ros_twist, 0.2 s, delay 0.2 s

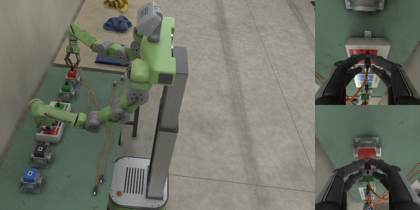R 575 -458 146, 0 33 -94, -100 2 0, 7, tips 18 -12 146, 18 10 147, -18 19 146, -18 -20 146. L 594 124 106, 0 -31 -95, 100 -2 1, 7, tips 18 12 146, 18 -11 146, -18 -21 147, -18 19 147. Base. Camera 73 1337 1502, -6 -73 -68, -99 -3 12

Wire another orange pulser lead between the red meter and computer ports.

right_twist: {linear: {x: 0.000, y: 0.000, z: 0.000}, angular: {x: 0.00, y: 0.00, z: 0.00}}
right_gripper: {position: 0.001}
right_thumb: {thumb_x: 0.000, thumb_y: -0.029, thumb_z: 0.024}
right_index: {index_x: 0.000, index_y: 0.070, index_z: 0.039}
right_middle: {middle_x: 0.000, middle_y: 0.049, middle_z: 0.033}
right_ring: {ring_x: 0.000, ring_y: -0.048, ring_z: 0.033}
left_twist: {linear: {x: -0.001, y: -0.002, z: 0.002}, angular: {x: 0.00, y: 0.00, z: 0.00}}
left_gripper: {position: 0.001}
left_thumb: {thumb_x: 0.000, thumb_y: 0.020, thumb_z: 0.015}
left_index: {index_x: 0.000, index_y: -0.029, index_z: 0.017}
left_middle: {middle_x: 0.000, middle_y: -0.028, middle_z: 0.022}
left_ring: {ring_x: 0.000, ring_y: 0.026, ring_z: 0.022}
cmd_vel: {linear: {x: 0.000, y: 0.000}, angular: {z: 0.00}}
